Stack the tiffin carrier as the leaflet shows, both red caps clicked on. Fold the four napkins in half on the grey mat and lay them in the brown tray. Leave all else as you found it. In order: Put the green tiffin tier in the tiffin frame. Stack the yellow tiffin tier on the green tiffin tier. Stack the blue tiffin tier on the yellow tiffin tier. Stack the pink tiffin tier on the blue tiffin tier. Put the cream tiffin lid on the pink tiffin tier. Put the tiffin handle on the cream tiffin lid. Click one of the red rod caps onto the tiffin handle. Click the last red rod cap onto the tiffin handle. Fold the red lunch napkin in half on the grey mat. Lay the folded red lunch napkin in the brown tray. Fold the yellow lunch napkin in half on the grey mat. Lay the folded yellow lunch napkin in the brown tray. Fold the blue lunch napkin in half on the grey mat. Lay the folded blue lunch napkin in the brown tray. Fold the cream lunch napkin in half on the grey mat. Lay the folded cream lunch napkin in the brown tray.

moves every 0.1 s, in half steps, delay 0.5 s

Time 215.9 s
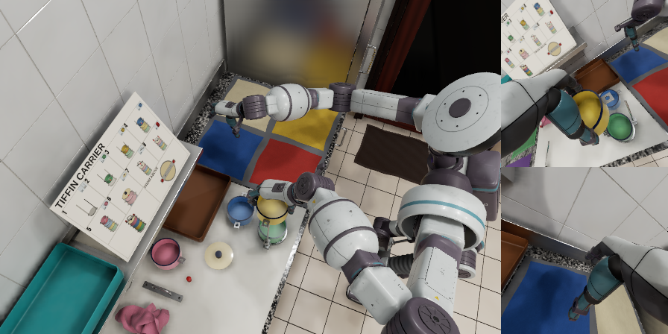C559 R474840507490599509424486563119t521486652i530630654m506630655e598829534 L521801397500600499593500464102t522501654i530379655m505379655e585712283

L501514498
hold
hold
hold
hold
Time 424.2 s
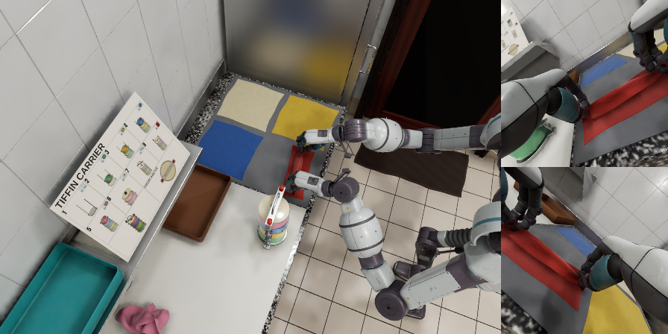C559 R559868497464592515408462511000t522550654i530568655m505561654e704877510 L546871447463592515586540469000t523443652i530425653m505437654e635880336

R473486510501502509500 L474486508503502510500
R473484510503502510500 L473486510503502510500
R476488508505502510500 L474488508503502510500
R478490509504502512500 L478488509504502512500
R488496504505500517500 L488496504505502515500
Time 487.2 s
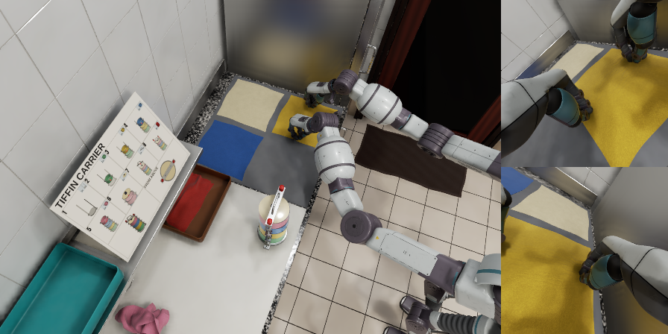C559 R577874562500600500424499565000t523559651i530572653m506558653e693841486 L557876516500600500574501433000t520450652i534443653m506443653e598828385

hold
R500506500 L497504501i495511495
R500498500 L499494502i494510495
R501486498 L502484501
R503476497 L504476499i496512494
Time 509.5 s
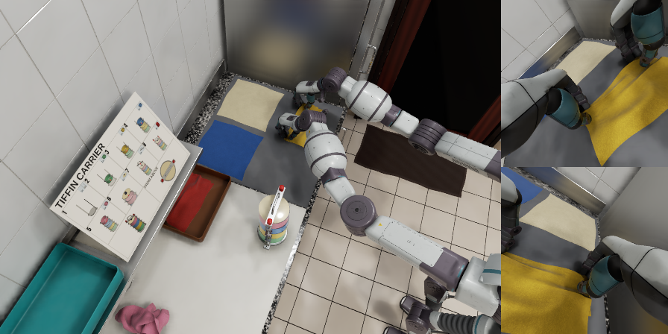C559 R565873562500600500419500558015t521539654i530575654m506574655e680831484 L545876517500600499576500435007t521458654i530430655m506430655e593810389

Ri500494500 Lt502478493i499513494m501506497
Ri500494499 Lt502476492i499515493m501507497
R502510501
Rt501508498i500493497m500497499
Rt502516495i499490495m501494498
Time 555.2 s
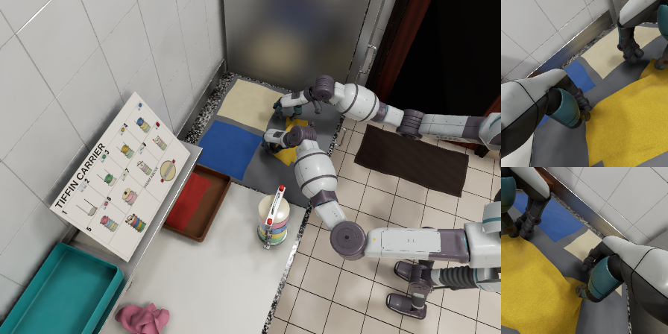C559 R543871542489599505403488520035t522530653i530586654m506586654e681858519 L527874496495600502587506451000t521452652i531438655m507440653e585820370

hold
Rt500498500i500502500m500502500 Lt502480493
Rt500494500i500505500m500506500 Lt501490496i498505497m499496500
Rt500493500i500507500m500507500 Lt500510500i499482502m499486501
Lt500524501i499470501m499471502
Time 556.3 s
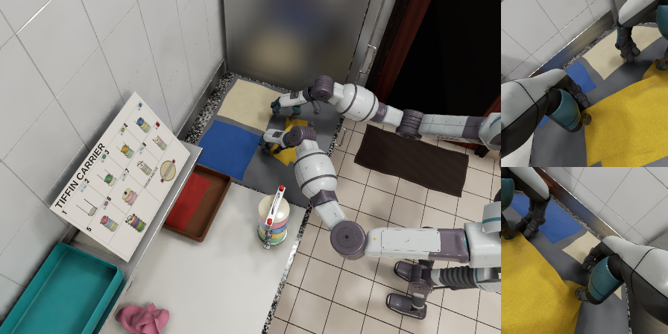C559 R541871543487599506403486519049t521524653i530593654m506593655e680858519 L526874496494600503587507451026t521465653i530417656m505420654e585820370

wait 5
R503498499 L499498502501500503500
R503494497501500503500 L499496502501502503500
R505490493501498504500 L499492502502502505500
R505488491502498505500 L499488504502504507500
R508486488502498505500 L501488504503504510500
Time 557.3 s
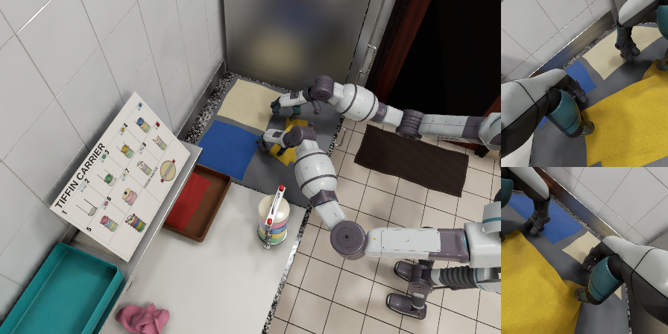C559 R541871543487599506403486519050t521523653i530593654m506593655e680858519 L526874496494600503587507451050t521477653i530406655m505407654e585820370

R511488487502498505500 L501486504505506510500
R512490485502496505500 L501490503505506510500
R514496486504496508500 L501492503503504510500
R515502486504498508500 L506498500503504510500e498502487
R517506489504498508500 L509502499505504510500
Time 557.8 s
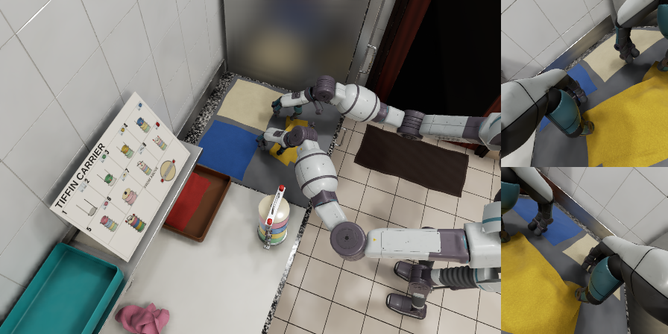C559 R542868542484598507403483518050t521523653i530593654m506593655e682859519 L525873497489599504586511450050t521477653i530406655m505407654e585820370

R517506489504498506500 L508504496504504512500
R517508487504498506500 L510506497505504510500
R517506489502498505500 L508504496503504510500
R514506490502498505500 L507504498504504508500
R511504493502498505500 L506504500502502507500
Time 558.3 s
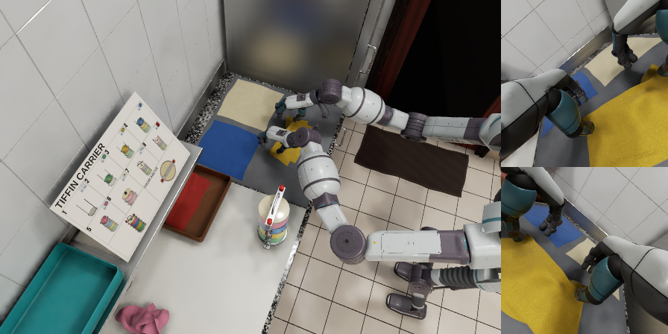C559 R546867538478597509404476516050t521523653i530593654m506593655e687863519 L526871498481598508582520447050t521477653i530406655m505407654e584821367

R507506492 L504504499501502504500
R503502497
L500500500
hold
hold
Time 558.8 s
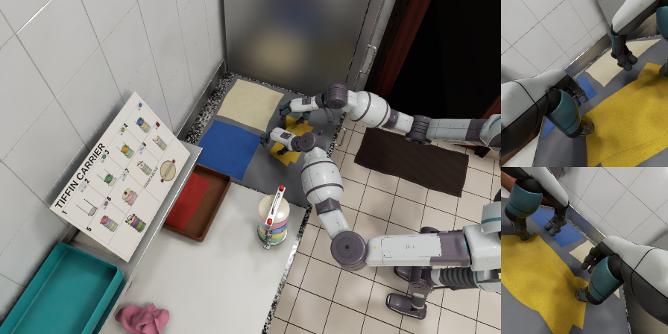C559 R549868536473595512405471513050t521523653i530593654m506593655e694867518 L527871497473596512578529445050t521477653i530406655m505407655e585824363

hold
R500502500 L500502500
R500504500 L498504499
R498506499
L499504502
R497504501 L499504502
R499504502
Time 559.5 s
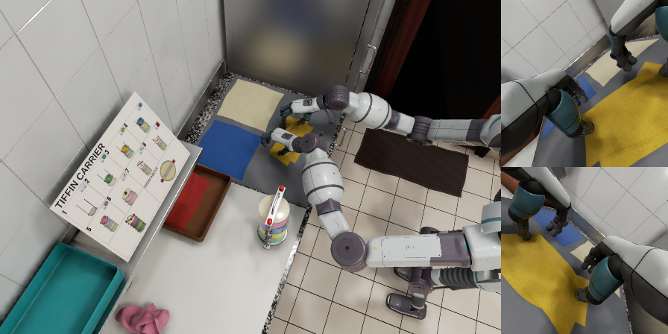C559 R550869535472595512405470513050t521523653i530593654m506593655e695868518 L528872497472595512577530444050t521477653i530406655m505407655e585824362

R499506502 L498504499
hold
R498504499
R498504499 L502504501
R499506502 L507504498
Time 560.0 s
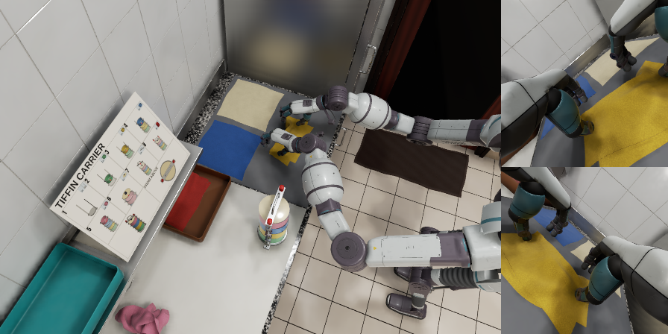C559 R550870535472595512405470512050t521523653i530593654m506593655e695868518 L528873498472595512577530444050t521477653i530406655m505407655e586825362

R501506503 L511504498
L513506498
L513506500t501502501
R501504503 L513508500
L515508499t501504501
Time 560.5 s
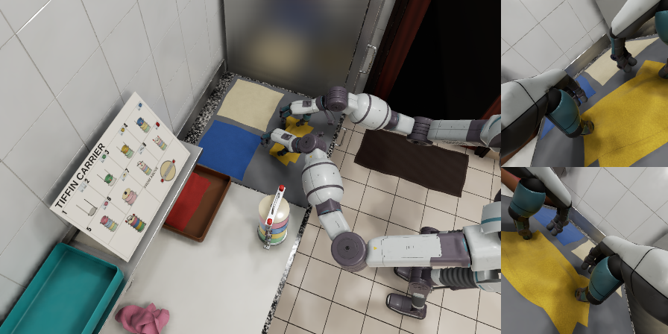C559 R549871535472595512405470512050t521523653i530593654m506593655e695868518 L528873497472595512577530444049t521476653i530406655m505407655e586825362

R501506503t499498500 L515508499
L515510499t502507501
R503506503 L515510499t502508501
Rt498497500 L517510500
Rt498496501 L517510500t503510501
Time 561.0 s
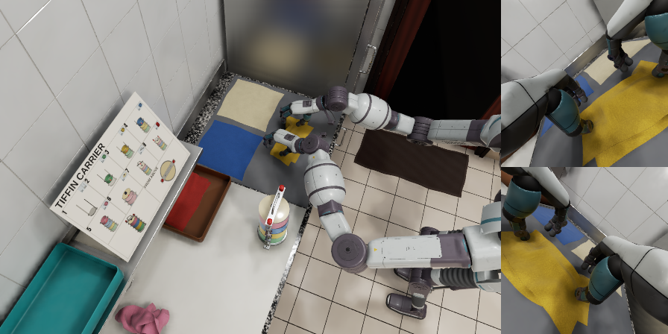C559 R550871535472595512405471513049t522524653i530593654m506593655e696868518 L531873497471595512577530444046t520473653i530406655m505407655e586826361

R503506503t498495501 L517512500t503511501
L516512497t503512501
R503506503t497494500 L518512498t504513501
Rt497493500 L518512498t504514501
R503508503t497492500 L517512500t504515501
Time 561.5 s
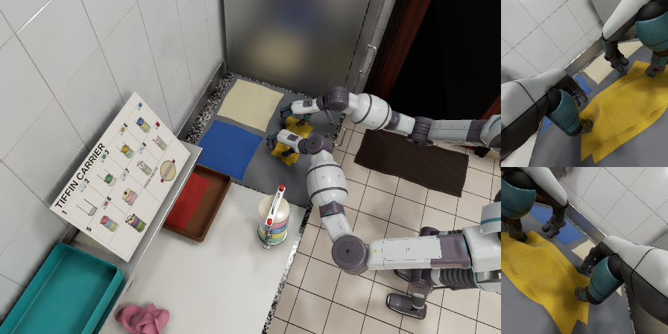C559 R550871535472595512405470513048t522525653i530593654m506593655e696868518 L534873497471595512577530444045t520472653i530406655m505407655e586827360

L515512499t504516501
R503506503t498492501 L518512498t504516501
R503506503 L518514498t504516501
R503508503 L515514499
Rt498492501 Lt503516501
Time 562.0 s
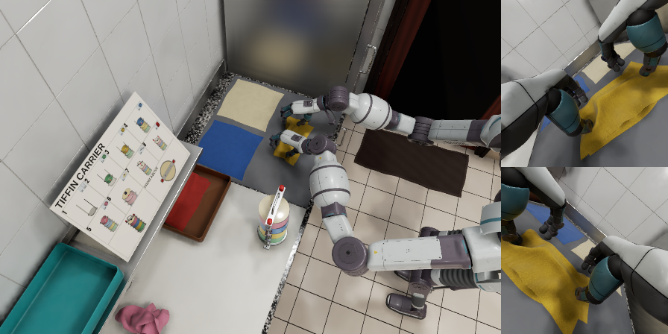C559 R551871536472595512405470513048t522525653i530593654m506593655e696868518 L538873496471595512577530444046t521473653i530406655m505407655e587828359

hold
Rt498491501
Lt503515501
Rt498490500
Lt503515501
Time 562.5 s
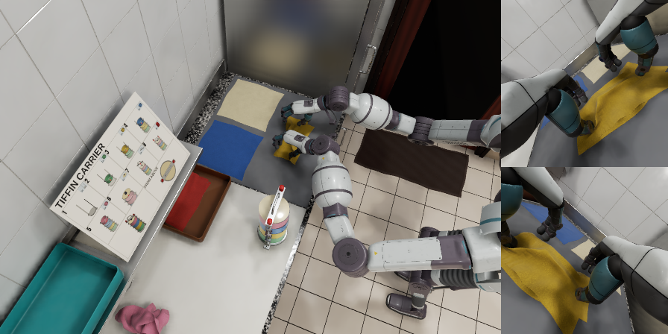C559 R551871536472595512405470513048t521524653i530593654m506593655e697869518 L541873496471595512577530444048t521476653i530406655m505407655e587829359

hold
Rt499490500
Lt503513500
Rt499490501
Lt503512500
R501506504t500498501i500498500m500497500 L501514498t501503501i500503500m500503500
R501502504t501500500i500499500m500499500 L498510499501498498500t500496500i500505500m500505500
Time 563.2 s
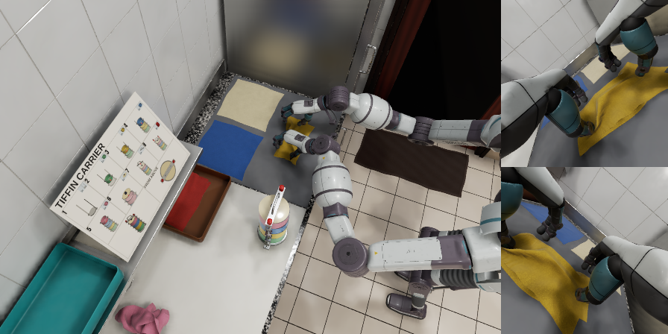C559 R551871536472595512405470513050t521523653i530593654m506593655e697869518 L541873496472595512577530444052t521479654i530406655m505407655e587829359

R500496506499500497500t501508499i500495500m500497500 L494506500499496496500i500505500m500505500
R497488508498500495500t501517497i500490499m500495499 L487500500498496493500t500496500i500505500m500504500
R495484509497500490500t501522495i500486497m500492498 L483496500498496493500t500495500
R493490508496500488500t499496501i500502500m500501500 L485494501497496490500t500496500
R492496510494500487500 L487496500496496488500t500496500
R494502511494500487500i500509502 L485498501495496485500t500496499i500504499m500502499
R493502513494502487500 L485500501495496485500t499500500i499500500m500501500
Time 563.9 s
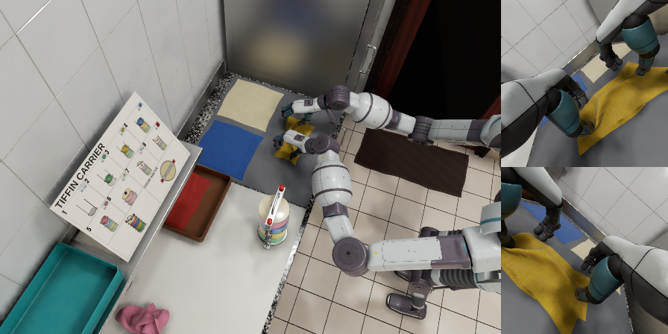C559 R551870536473596511405472513044t522526653i530590654m506591654e697868519 L541873496474596511579528445045t521477653i530411655m506412654e587829359

R494502511495502485500 L485502501494496487500t500499500i500499500m501500500
R494502511495502485500 L487502500494496487500m500499500
R494506511494500487500 L489504500494496487500e496484518
R495510509494500487500 L492508499496496488500
R497512508494500487500 L494512500496496488500
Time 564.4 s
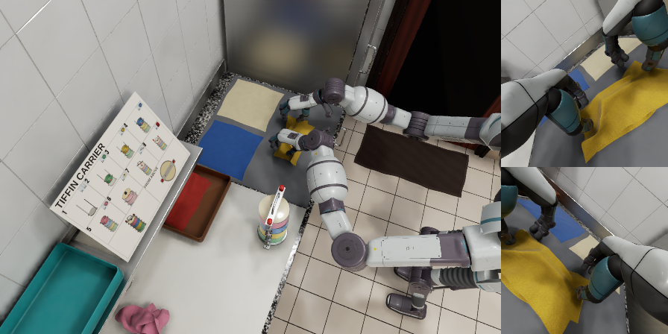C559 R550869539483598507403482514043t521527653i530590654m506590654e690863521 L537872496484598507583518447035t521470653i530416654m506414654e586826362

R499510504495500490500 L496514499495496490500
R501510504496500492500 L496510499496496492500
R501506503
L500502500
hold
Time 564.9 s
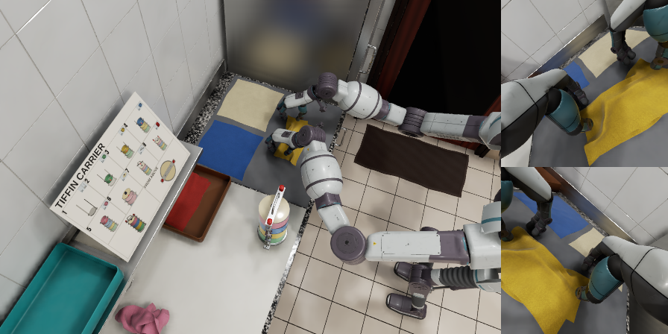C559 R549870541495600502401494515044t521526653i530590655m506590654e684858522 L535874495495600502586506450036t521470653i530414655m506413654e585823367

hold
hold
R499502496
R498504493
R498504489 L500502500
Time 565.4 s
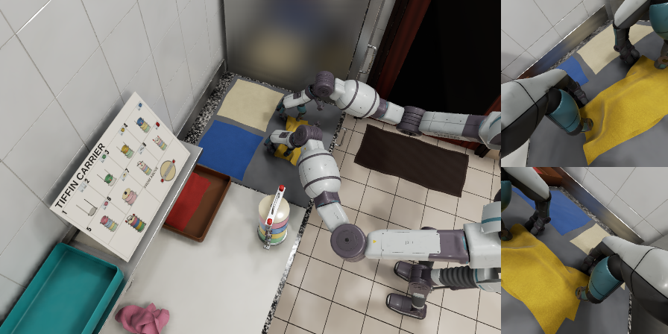C559 R549872541499600500401499515044t521526653i530590655m506590654e681856522 L535875495499600500587501451036t521470653i530414655m506413654e586823369

R500502489
R500502489
R499502491
R498502493
hold
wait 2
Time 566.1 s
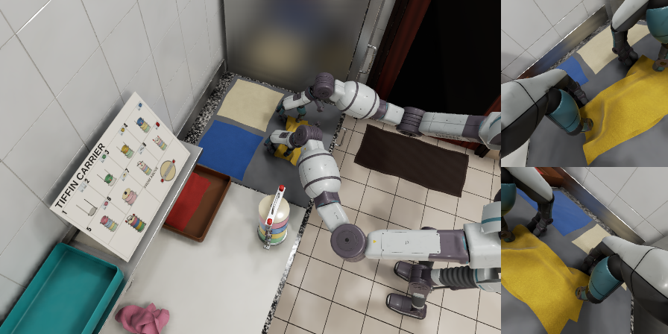C559 R549872540499600500401499515044t521526653i530590655m506590654e681857522 L534876495499600500587501451036t521470653i530414655m506413654e586823369

R500502500 L500502500
R500504500 L500504500
R500506500 L500506500
R500508500 L500508500
R500508500
R500508500 L500508500
R499510502
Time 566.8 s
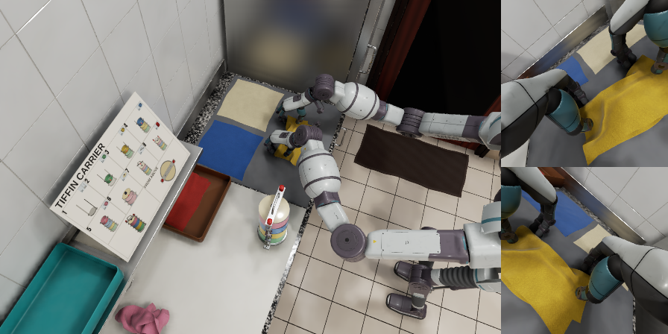C559 R549873538499600500401499515044t521526653i530590655m506590654e681857521 L534876495499600500587501451036t521470653i530414655m506413654e586823369

Rt501499500
hold
hold
Rt501499500 L498508499500500500500
Lt501501501
R500508500500500500500
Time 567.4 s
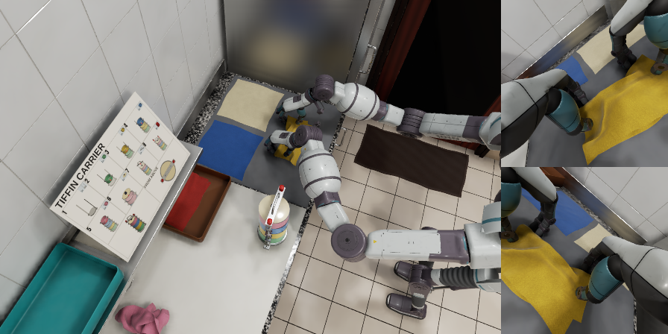C559 R549873538499600500401499515044t521526653i530590655m506590654e681857521 L535876495500600500587501451036t521470653i530414655m506413654e586823370

L499508502
Rt501500500i500499500m500499500 Lt500499500i500502500m500501500
R497508503t500504500i500495500m500495500 L499508502t500495500i500505500m500504500
R496508505 L497508501
R495508507i500495500m500495500 Lt500495500i500505500m500504501
R495508509t500504500i500495500m500495500 L495508502t501494500i500505500m500504501
R495508509t500504500i500495500m500495500 L494508504i500505500m500505500
R497510509t500504500i500495500m500495500 Lt500493500i500505500m500506500
R497510509t499505500i500495500m500495500 L495508502t500493499i500505500m500506500
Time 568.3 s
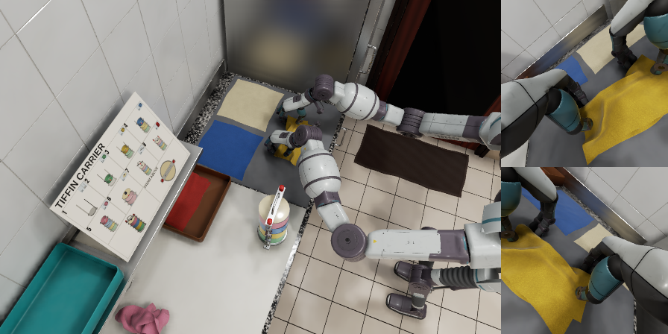C559 R549874539500600500401500515041t521526653i530588655m506588654e681857521 L535876495500600500587500451032t521469654i530416655m506416654e586823370

R497508509t499501500i500495500m500495500 L495508502t501492499i500505500m500505500
R495510509i500495500m500495500 Lt501492499i500505500m500506500
R495510509i500495500m500495500 L495508502i500505500m500506500
R497510509i500495500m500495500 L495508502t500495500i500506500m500506500
R497510509i500495500m500495500 L495508502t500495500i500506500m500507499
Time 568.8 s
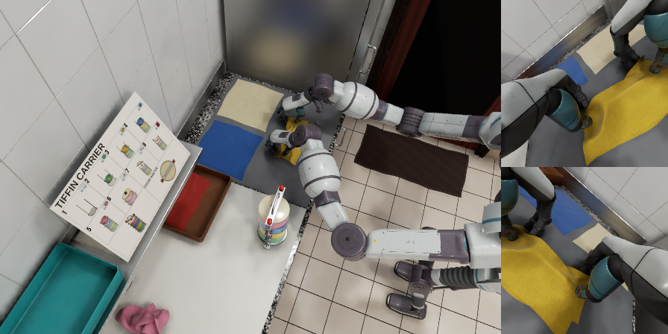C559 R549873540500600500401500515031t523529653i530580655m506580654e680856521 L534875496500600500587500451020t521464654i530424655m506423655e586823370

R497510509i500495500m500495500 L495508502t500494500i500506500m500507499
R497510509i500494500m500495500 L495508502t500493500i500507500m500508499
Ri500494500m500495500 Lt500493499i500506499m500508499
Ri500494500m500495500 Lt501493498m501505498
R499508504i500494499m500495500 Lt502482495i499512496m501508496
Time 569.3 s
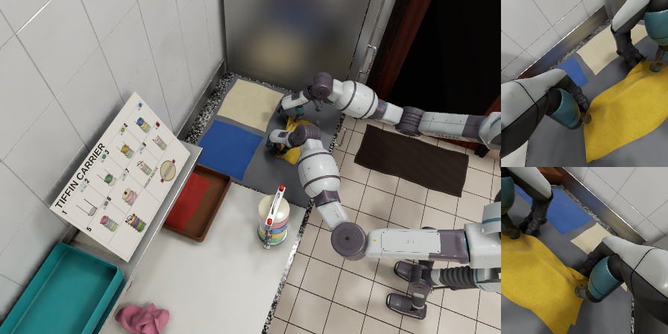C559 R548873541500600500401500516023t523529653i530573655m506573654e679855521 L534876496500600500587500451006t521457654i530431655m505430656e586823371

Ri500495499m500495500 Lt503474491i499517493m501511495
Rt499513498i500494498m500497499 Lt503471489i498519492m501511494
Rt500522496i499489496m501496497
Rt501529493i499485494m501494496
Rt501523493i499487494m501494497
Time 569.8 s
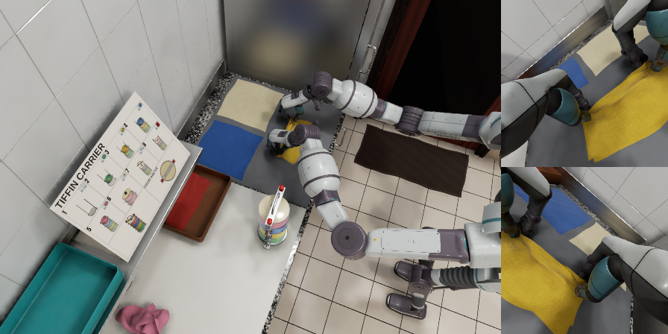C559 R547873542500600500401500516016t523529653i530565655m506565655e679855522 L533875497500600500587501451000t521454654i530436655m505435656e586823371

Ri499486494m500494498
Rt501520494
Rm500494498
Rt502520494
R500508500t502521493i496488494
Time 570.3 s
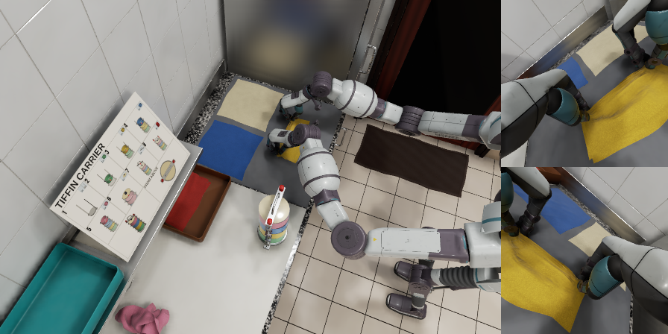C559 R547874543500600500401500516000t522541652i530558654m506559652e679855522 L533876497499600501587501451000t518453654i526436655m505437655e586823371

hold
Ri496487494
hold
hold
hold
Ri503485494
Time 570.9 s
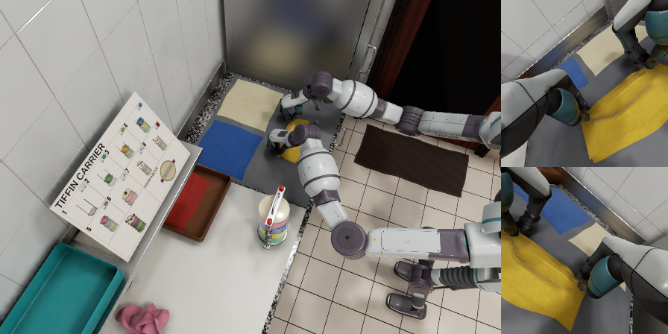C559 R547874543500600500401500515000t522543652i532558654m506557653e679855522 L533876497499600501587501451000t518453654i526436655m505436655e586823371

hold
R502502501 L499504497
R503496497 L501498496
R508486496 L504490495
R510476495 L506480494500502500500m501510495
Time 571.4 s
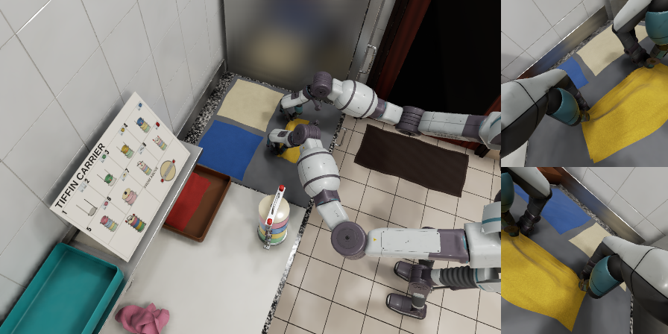C559 R547874543500600500401500515000t520544652i526560654m506557653e679855522 L533876497500600501587501451000t518453654i526436655m505436655e586823371

R515468495 L511468493500504500500
R517464493499502502500 L513464492
R517466495 L511468493499502502500
R512470496 L508472494499502502500
R508478496 L506478496500502500500
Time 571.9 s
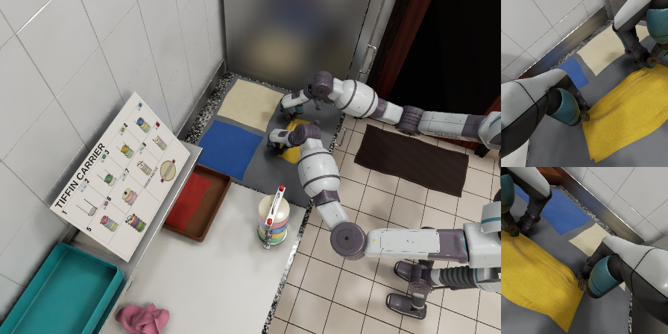C559 R548872542500600500401500515000t522544652i531559654m506556653e680855522 L534874496500600500587501451000t518453654i526436655m505436655e586823371

R505484498 L503484497
R505492498 L503494497
hold
hold
hold
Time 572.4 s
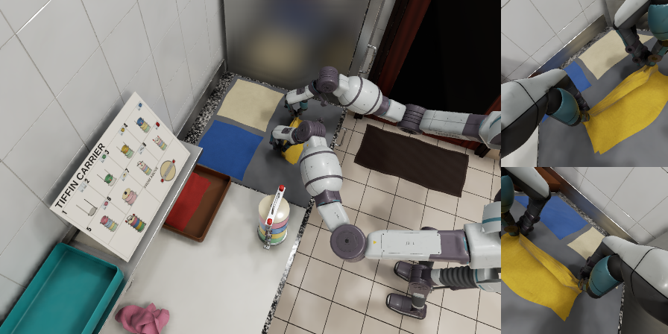C559 R552863541498600500401498516000t522544652i531558654m506556653e682855524 L536866495498600500586502449000t518453654i526436655m505437655e585821368

R503490499502500501500 L500490500500502500500
R506478496 L501476496499504502500e492484493
R509460493501500503500 L502458494499506502500e490476488
R512448491 L505446491501506503500e490474486
R512432490501502503500 L503432491501506503500e490470486
R511426487 L503426486501508503500e489466483
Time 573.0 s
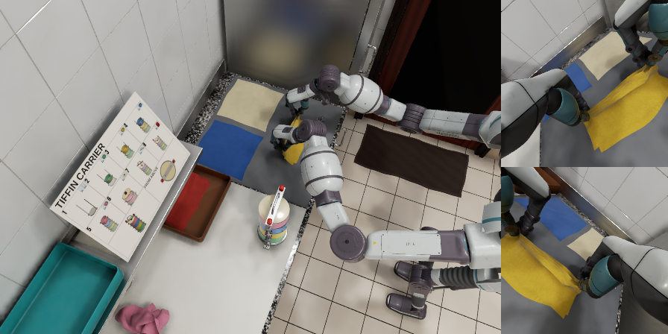C559 R553862541499600500401499516000t522544652i531558654m506556653e682854524 L537865494499600501586501449000t518453654i526436655m505437655e584820367

R507426481502502501500 L496426482499508502500e488466481
R500424477502500501500 L488424479499508502500e488464479
R489428471501498503500 L483428475499508502500e489466477
R479430469501494503500 L475428470501510503500e489464471
R472436465502492501500 L470436464500510500500e490468469
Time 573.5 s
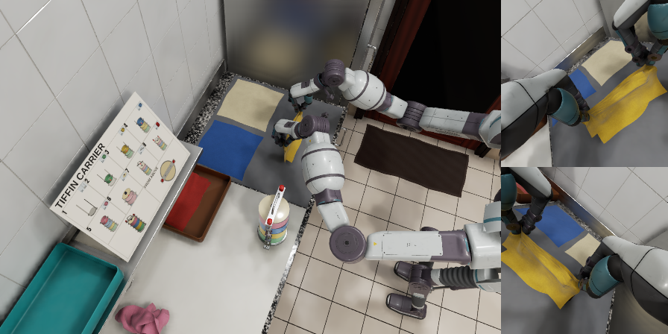C559 R555849539496600501402496517000t522544652i531558654m506556653e681852526 L537852493497600501583503445000t518453654i526436655m505437655e582814365

R467438463502492501500 L467438463500510500500e492468469
R465438462502492501500 L465440462500508500500e493470472
R464438464501492503500 L464438464501508503500e494470475
R465440462500492500500 L462440463499508502500e495468473
R465440462500494500500 L462440463499508502500
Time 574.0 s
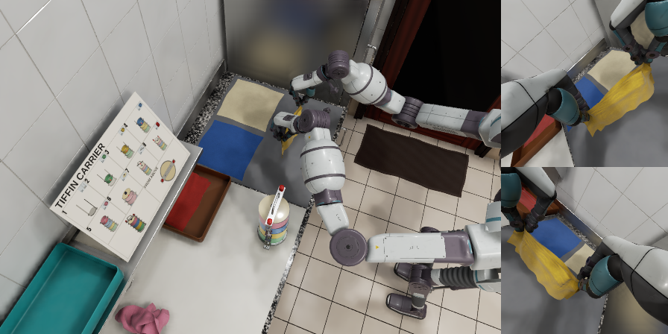C559 R553831532495600503401494515000t522544652i531558654m506556653e674846527 L534834487494600502578506438000t518453654i526436655m505437655e579806359

R463438461501494503500 L465438462500508500500
R465440462501492503500 L463442461500508500500
R465440462502492501500 L463438461501508503500
R466440464502492501500 L464440464501508503500
R467446467501494503500 L468446465499506502500
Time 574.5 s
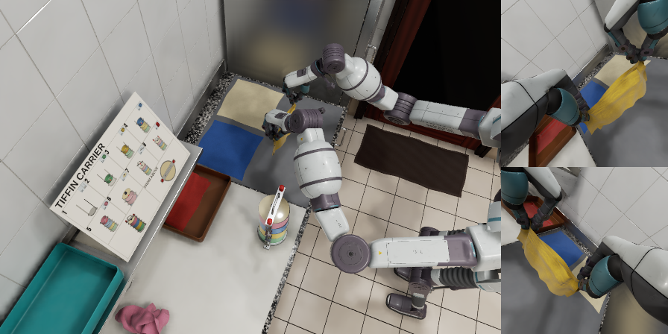C559 R544816522494600503401494508000t522544652i531558654m506556653e662836524 L524818477493600502574506433000t518453654i526436655m505437655e577798352

R472452471501494503500 L470452470500506500500
R480464478 L478464477
R486476486 L485474484500502500500e499480491
R491490495
R498496499500498500500
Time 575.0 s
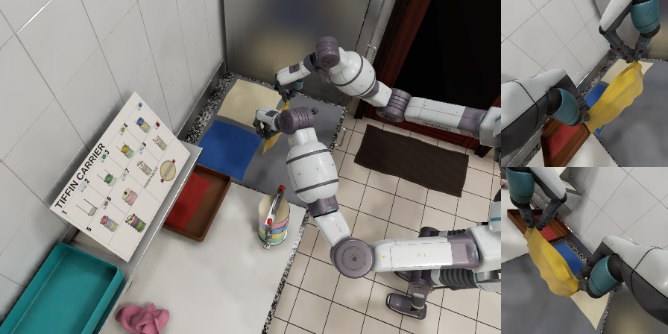C559 R535800513493600504400493502000t521544652i531558654m506556653e650824519 L515803468492600503569508428000t518453654i526436655m505437655e577791347

L500502500
hold
hold
L500500500
B500501500
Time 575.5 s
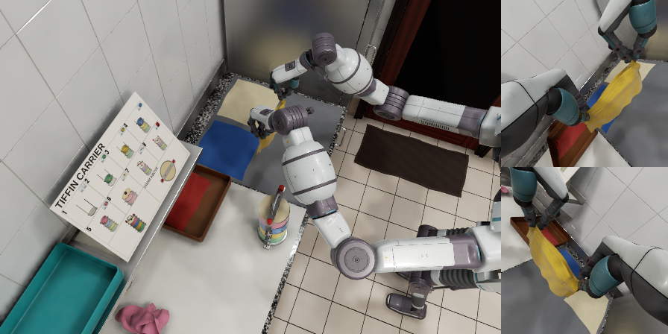C559 R531793508492600504400492500000t521544652i531558653m506556653e645817516 L511796463492600503567508426000t518453654i526436655m505437655e576786345

B501504500
B502508500
B503512500
B503517500
B504521501
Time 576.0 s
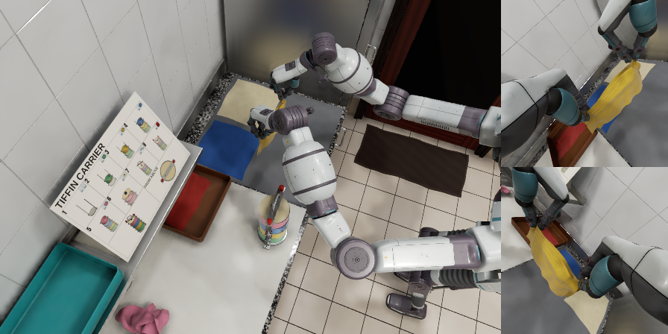C559 R531793508492600504400492499000t521544652i531558653m506556653e645817516 L511796463492600503567508426000t518453654i526436655m505437655e576786345

B505525501
B506528501
R498500499 B506531500
B507534500
B507536500
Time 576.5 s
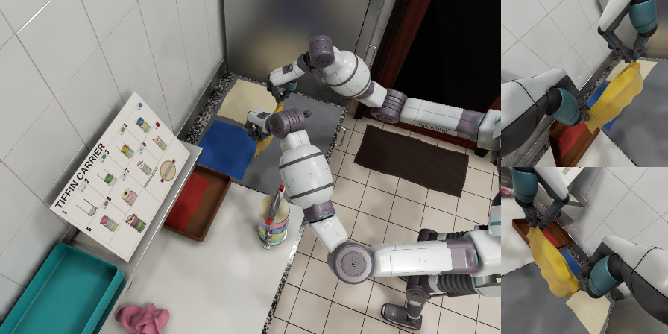C559 R528793504492600504400492499000t521544652i531558653m506556653e642817512 L508796459492600503567508426000t518453654i526436655m505437655e574786342

B508538501
L499500497 B508540501
B508541501
B508541500
B508541501
